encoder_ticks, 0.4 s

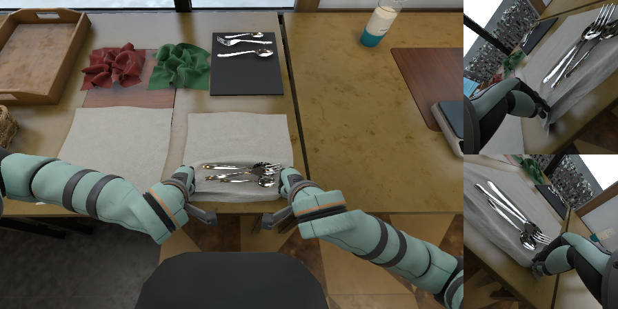R joints 19 35 -49 141 39 -123 104, 337 -123 17, 0 0 -100, 100 1 0, 0, tips 11 32 105, 18 39 104, 3 41 106. L joints 58 45 -84 139 56 -125 146, 341 99 18, 0 0 -100, -100 -1 0, 0, tips 11 -46 100, 17 -34 102, 4 -31 101. Torso joints 193. Base. Head 0 52. Camera 162 0 543, 46 0 -89, 0 -100 0
2269,2450,1492,3651,2492,650,3229,0,11,32,105,18,39,104,3,41,106,2709,2565,1088,3631,2689,630,3714,0,11,-46,100,17,-34,102,4,-31,101,193,0,0,2048,2049,2634

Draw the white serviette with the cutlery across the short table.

2271,2434,1516,3664,2524,611,3228,0,18,69,83,15,17,91,5,28,97,2718,2568,1109,3647,2727,605,3723,0,17,-69,85,14,-17,91,5,-27,98,193,0,0,2048,2049,2634
